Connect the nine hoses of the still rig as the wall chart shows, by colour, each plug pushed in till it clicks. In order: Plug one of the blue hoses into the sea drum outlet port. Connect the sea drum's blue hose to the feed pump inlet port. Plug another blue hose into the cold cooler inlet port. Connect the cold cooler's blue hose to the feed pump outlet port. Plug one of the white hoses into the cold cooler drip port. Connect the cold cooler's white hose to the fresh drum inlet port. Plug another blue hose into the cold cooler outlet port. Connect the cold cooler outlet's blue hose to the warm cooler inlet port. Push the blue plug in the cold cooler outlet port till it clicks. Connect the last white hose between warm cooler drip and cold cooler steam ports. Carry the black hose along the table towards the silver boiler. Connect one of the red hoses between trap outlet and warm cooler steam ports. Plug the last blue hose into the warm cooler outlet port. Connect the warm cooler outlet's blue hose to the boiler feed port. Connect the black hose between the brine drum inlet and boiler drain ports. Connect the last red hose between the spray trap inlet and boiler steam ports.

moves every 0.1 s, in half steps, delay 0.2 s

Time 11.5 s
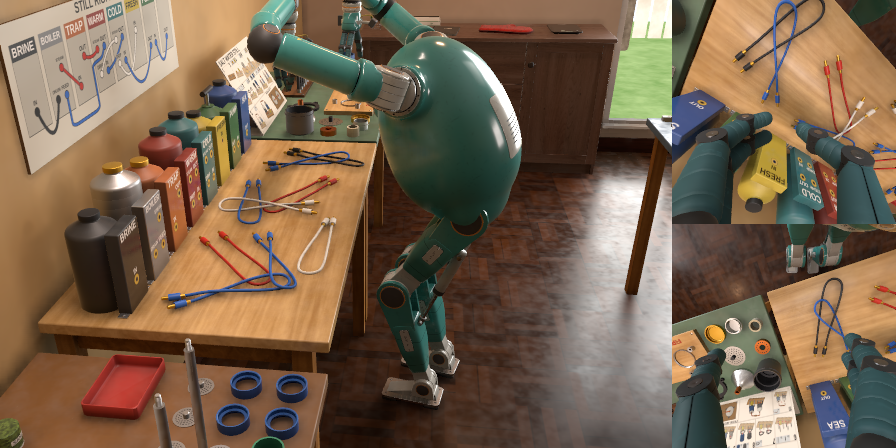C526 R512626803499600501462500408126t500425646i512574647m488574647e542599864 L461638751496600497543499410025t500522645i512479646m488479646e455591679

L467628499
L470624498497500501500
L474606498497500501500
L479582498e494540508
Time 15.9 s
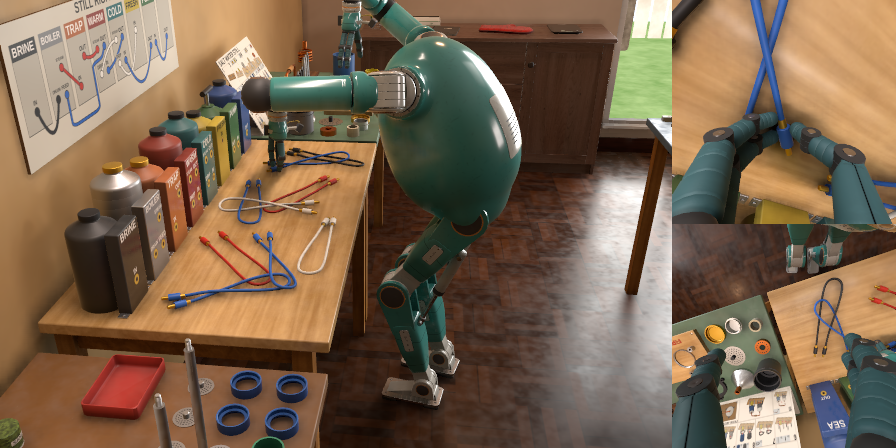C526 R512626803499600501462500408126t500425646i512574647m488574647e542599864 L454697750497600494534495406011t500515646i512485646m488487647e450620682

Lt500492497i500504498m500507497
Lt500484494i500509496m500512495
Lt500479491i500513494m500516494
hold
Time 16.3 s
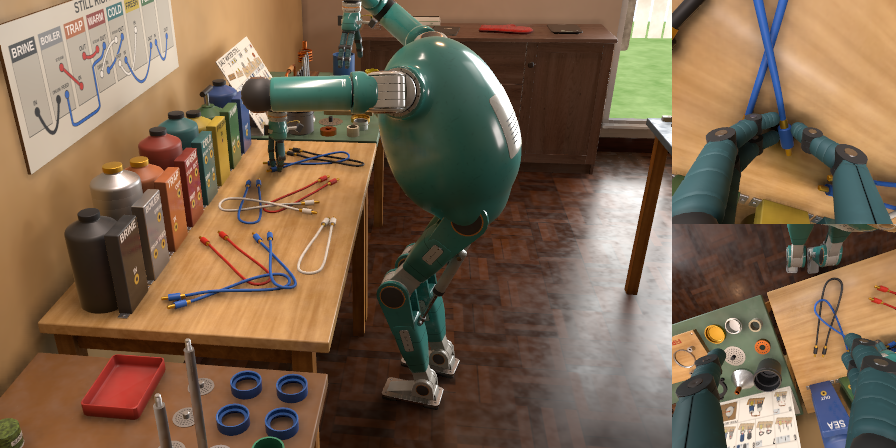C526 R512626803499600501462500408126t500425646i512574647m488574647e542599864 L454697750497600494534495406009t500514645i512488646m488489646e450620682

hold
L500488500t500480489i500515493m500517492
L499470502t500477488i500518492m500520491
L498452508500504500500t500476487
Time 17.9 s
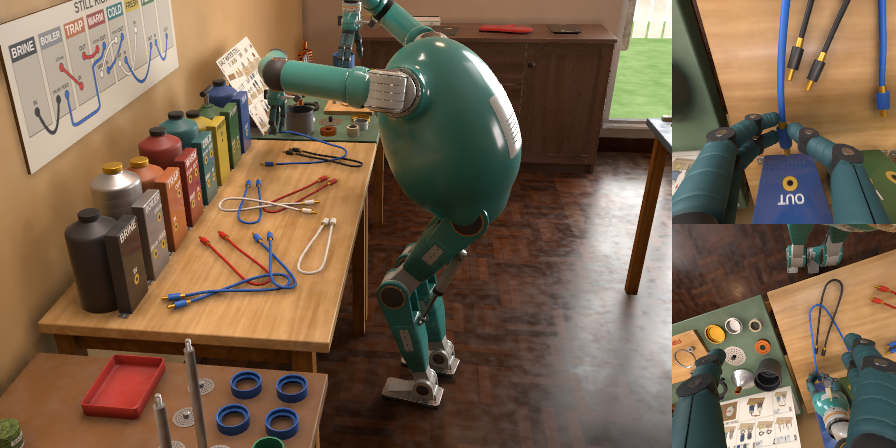C526 R512626803499600501462500408126t500425646i512574647m488574647e542599864 L447683799494600500472499404007t500512644i512488646m488488647e461618725

L472508498
L486506502502502501500
L495502502
L498502499
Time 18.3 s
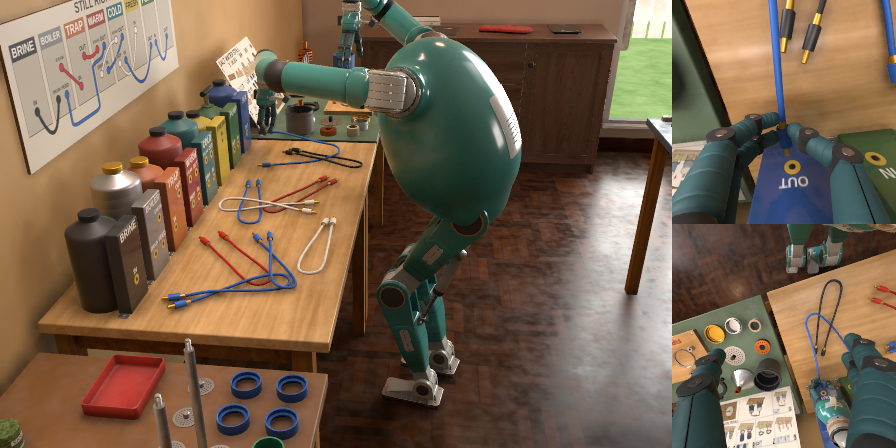C526 R512626803499600501462500408126t500425646i512574647m488574647e542599864 L440684798494600502467500405007t500512644i512487646m488488647e461619725

hold
hold
hold
hold
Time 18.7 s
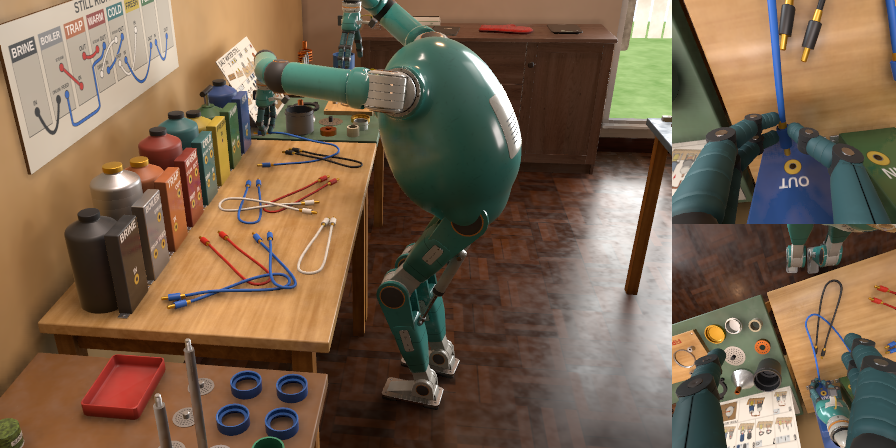C526 R512626803499600501462500408126t500425646i512574647m488574647e542599864 L440684798494600502467500406007t500512644i512487646m488488647e461619725

L492498498
L487498496
L481498497
L479498498500498500500
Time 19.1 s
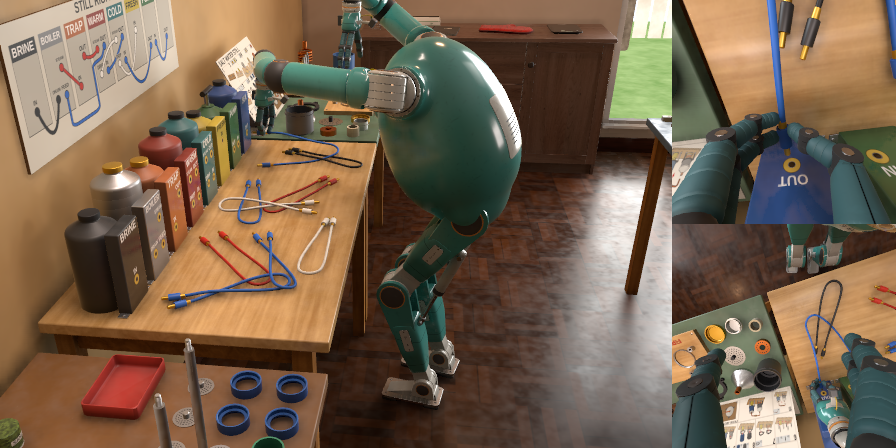C526 R512626803499600501462500408126t500425646i512574647m488574647e542599864 L439684798494600502467500406007t500512644i512487646m488488647e461619725

L482498500
L486500502
L486500502
L488500501
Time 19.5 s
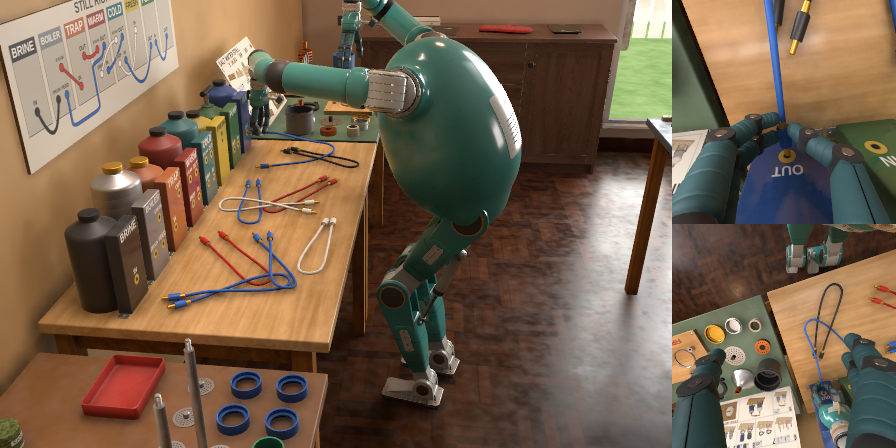C526 R512626803499600501462500408126t500425646i512574647m488574647e542599864 L435684798494600502468500405007t500512644i512487646m488488647e462620726

L493498501
hold
hold
hold
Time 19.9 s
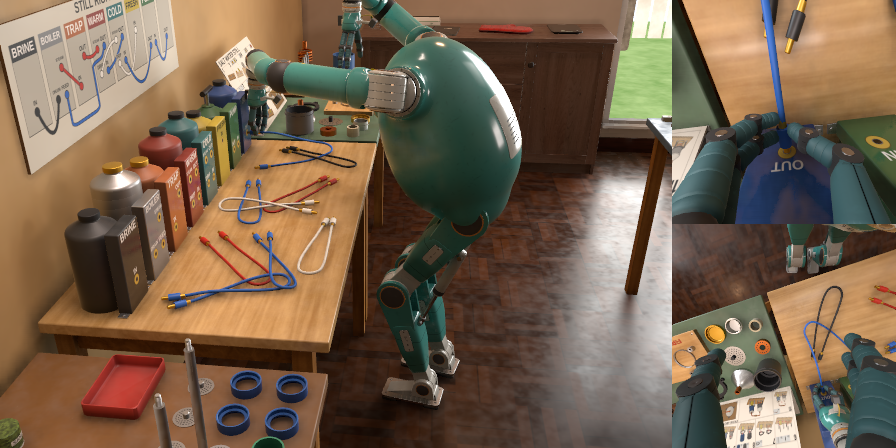C526 R512626803499600501462500408126t500425646i512574647m488574647e542599864 L434684798494600502468500405007t500512644i512487646m488488647e462620727

L491500500501496503500t500471482i500524488m500526486
L487500500501492503500t500470481i500525487m500527486
L484500501499490502500m500527485
L484500501499490502500
L482498500
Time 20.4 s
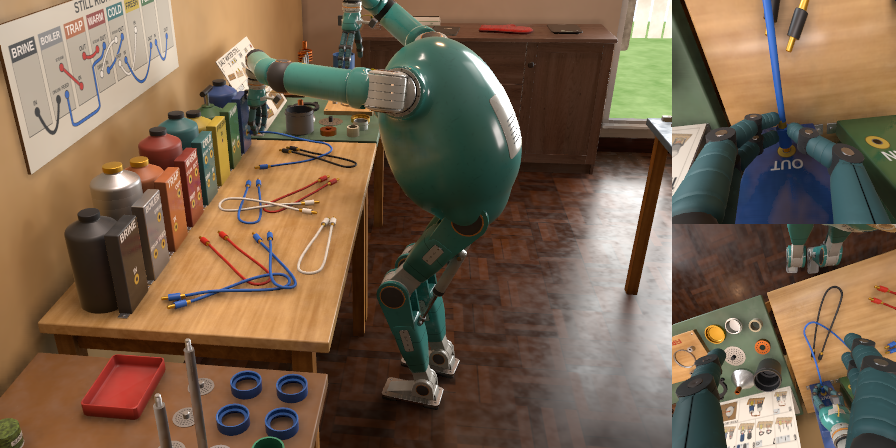C526 R512626803499600501462500408126t500425646i512574647m488574647e542599864 L432684798493600502471500404006t500511644i512488646m488488647e463620728

L479498498501496503500
L476500499
L471500499
hold
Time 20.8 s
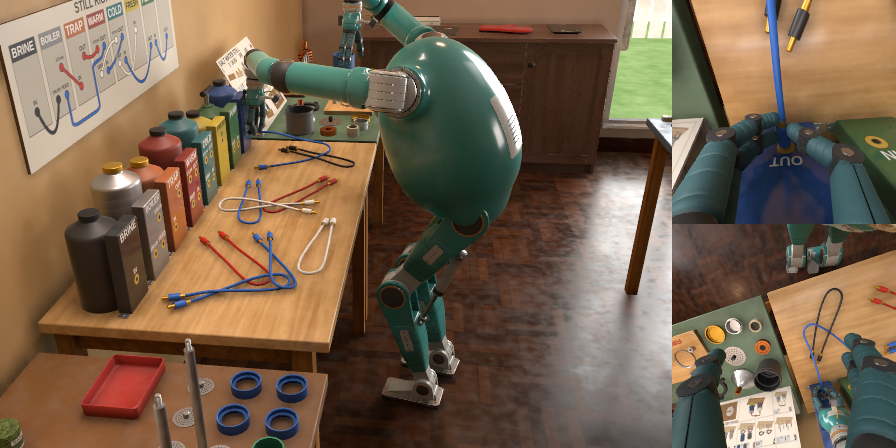C526 R513626803499600501462500408126t500425646i512574647m488574647e542599864 L432684799494600501474500403006t500511644i512488646m488488647e464620730

hold
hold
L481500497
L486500497
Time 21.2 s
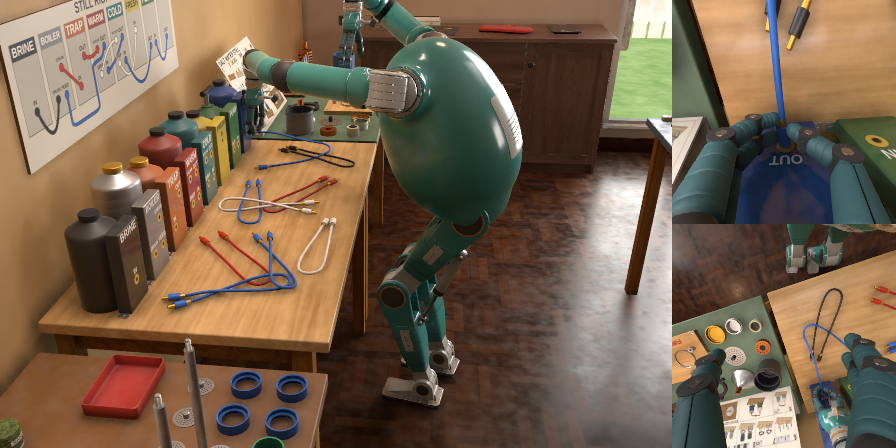C526 R513626803499600501462500408126t500425646i512574647m488574647e542599864 L431684799494600501474499403006t500511644i512488646m488488647e465621730

L486500497501500503500
L486500497501502503500
L487500496501502503500
L484500497501502503500
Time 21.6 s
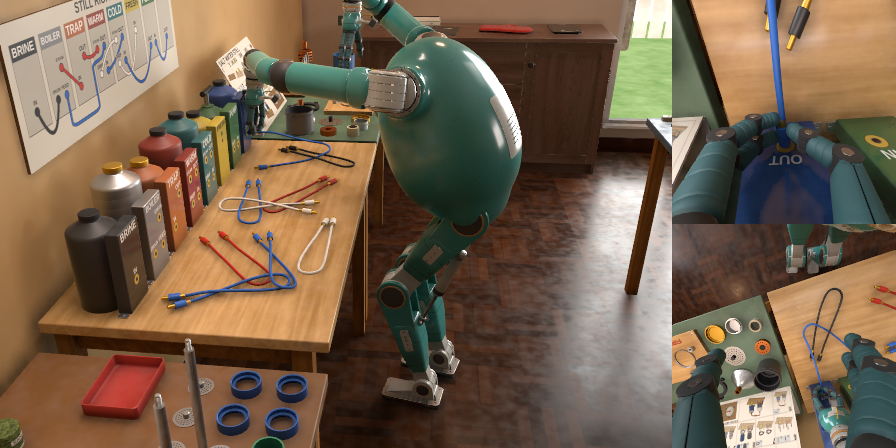C526 R513626803499600501462500408126t500425646i512574647m488574647e542599864 L431684799493600501474500404006t500511644i512488646m488488647e464620729

L479500497
L474500498
L470500498
L473500500
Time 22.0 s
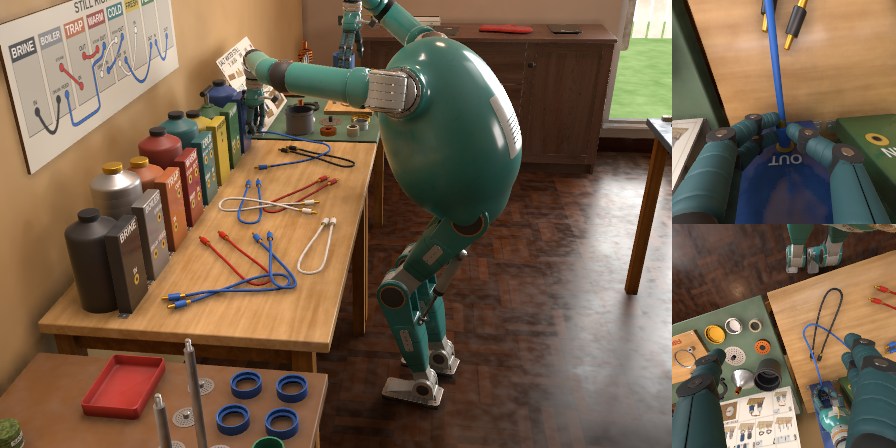C526 R513626803499600501462500408126t500425646i512574647m488574647e542599864 L431684799493600502472500404006t500511644i512488646m488488647e464621729

L471498499
hold
hold
hold
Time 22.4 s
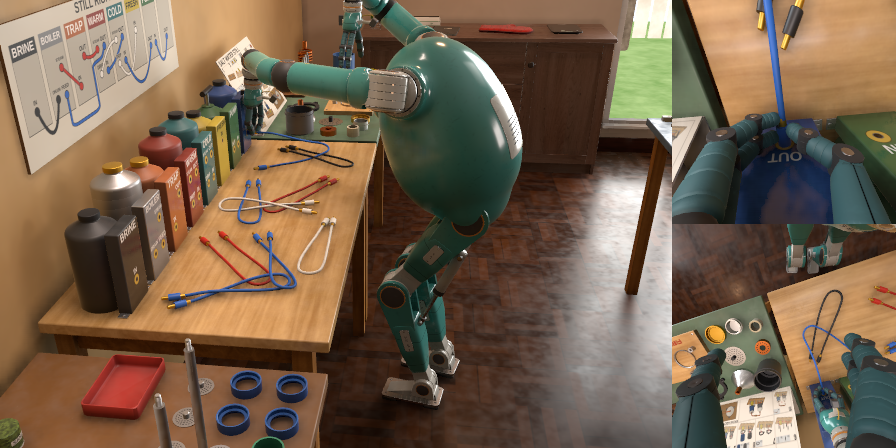C526 R513626803499600501462500408126t500425646i512574647m488574647e542599864 L430684799494600502472500404006t500511643i512488646m488488647e465621731

Lt500478486i500520489m500523488
L483506498t500479487i500519490m500522488
L490506497t500490495i500509495m500512494
L495506496t500507502i500495500m500497499
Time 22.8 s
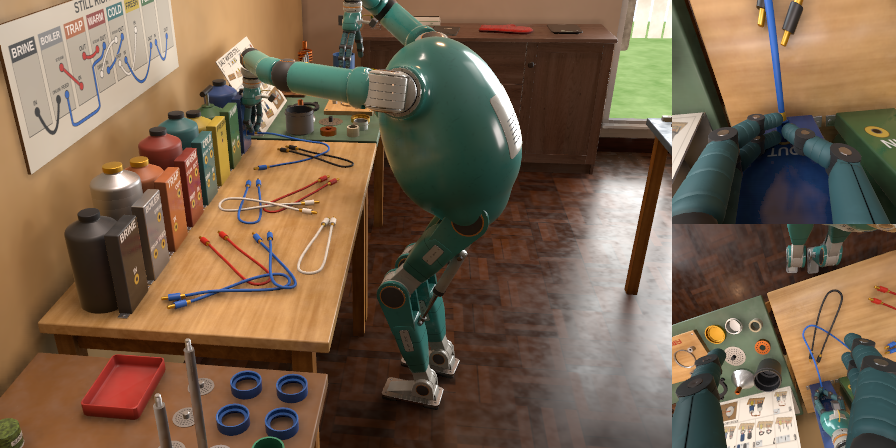C526 R513626803499600501462500408126t500425646i512574647m488574647e542599864 L429683799494600502472500404000t500506641i512491645m488490646e465620731

L497506496499500502500t500516504i500488502m500489501
Lt500518504i500487502m500488501
Lt500515503i500487502m500488501
Lt500505501i500494501m500495501
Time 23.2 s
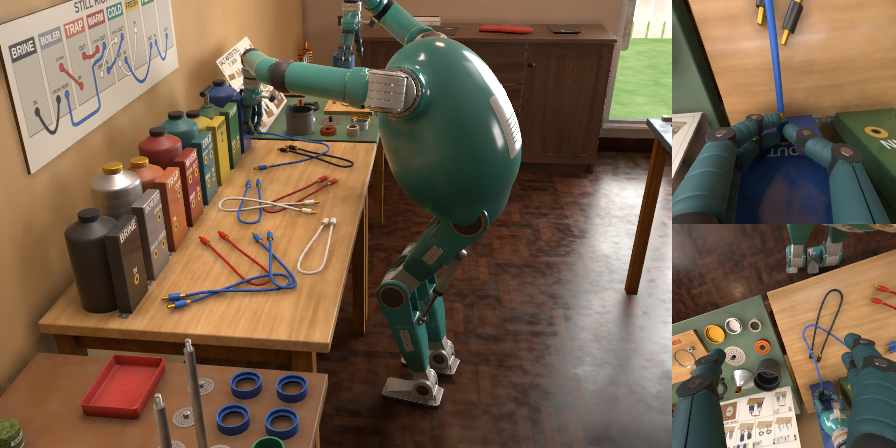C526 R512626803499600501462500407126t500425646i512574647m488574647e542599864 L429683798492600502472499404012t500515644i512485645m488485646e464620729

Li500499500m500499500
Lt500498500i500502500
L500496500
L503480499t500499500m500501500
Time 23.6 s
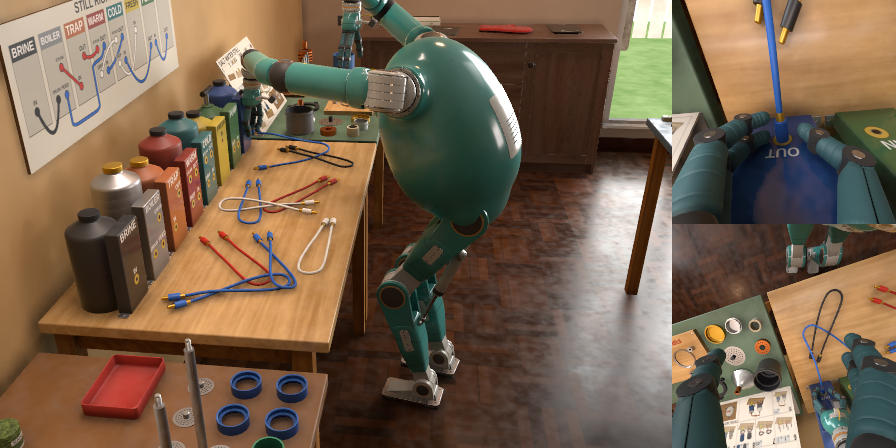C526 R512626803499600501462500408126t500425646i512574647m488574647e542599864 L429684798492600502472499404029t500523646i512477647m488478647e464621729

L511464496500498500500e493472488
L527452491500490500500e486462478
L536456473500482500500e475464455
L532478440498472499500
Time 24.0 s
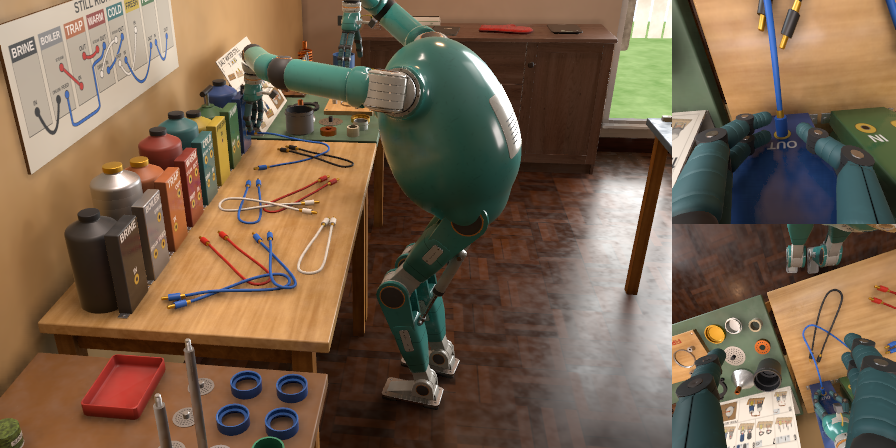C526 R512626803499600500462500408126t500425646i512574647m488574647e542599864 L432677797492600501475499403026t500522646i512479647m488479647e462615727

L524504409497460496500
L516522390497448496500
L512530384497442496500
L511532387498446495500e478502400
